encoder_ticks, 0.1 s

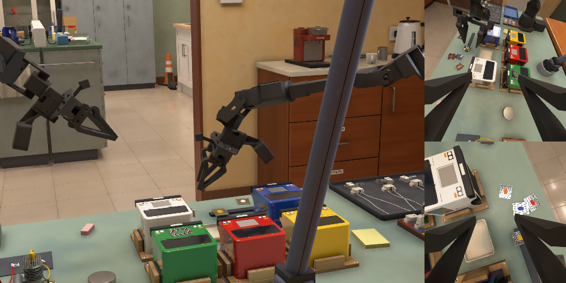R joints 45 33 70 16 53 147, 443 -18 101, 13 45 -88, 95 -32 -2, 55. L joints 20 -5 104 50 73 102, 351 202 250, -8 -75 -66, -99 0 13, 66. Camera -676 387 494, 91 -35 -25, -36 -93 -2
2565,2424,2839,2229,2655,3726,55,2281,1989,3236,2615,2883,3211,66

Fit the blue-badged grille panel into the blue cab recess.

2565,2427,2835,2229,2655,3726,52,2281,1989,3236,2615,2883,3211,66
